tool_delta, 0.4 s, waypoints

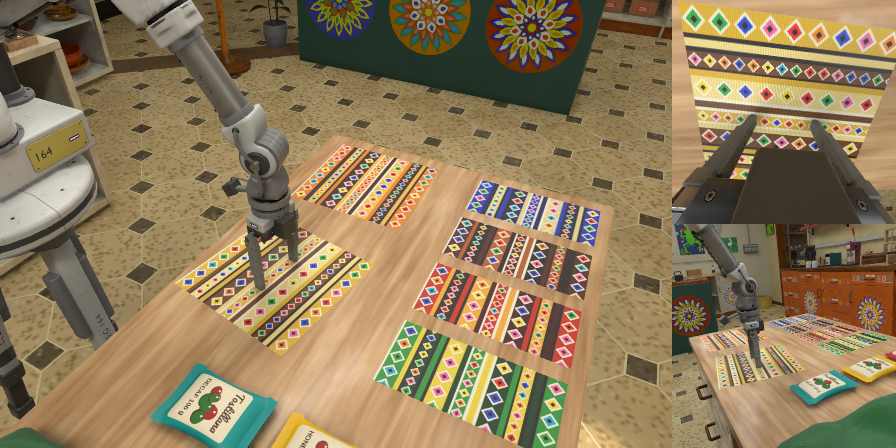R -105 635 658, 1 100 -1, -60 0 -80, 80. Camera 1368, 0 63 78, 100 0 0

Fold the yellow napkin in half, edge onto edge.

R481495506500499482500
